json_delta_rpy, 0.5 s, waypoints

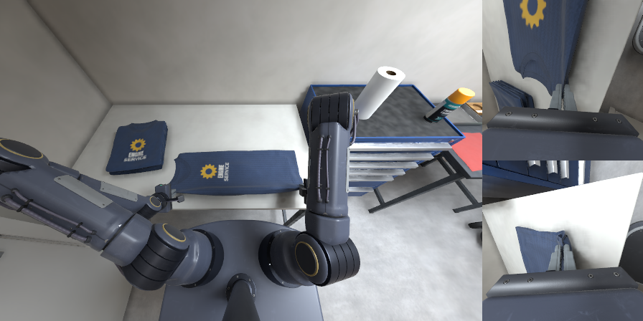R 354 -296 863, 58 2 -81, -81 -4 -58, 4. L 328 324 862, 59 2 -81, -81 -4 -59, 4. Base. Head 0 57. Camera 42 1 1588, 54 0 -84, 0 -100 0

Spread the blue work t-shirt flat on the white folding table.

{"right": {"position": {"x": -5.8, "y": 0.4, "z": -11.3}, "rotation": {"roll": 0.0, "pitch": -0.1, "yaw": 0.0}, "grip": 0.00}, "left": {"position": {"x": -6.7, "y": 0.4, "z": -10.7}, "rotation": {"roll": 0.2, "pitch": 0.0, "yaw": 0.1}, "grip": 0.00}}
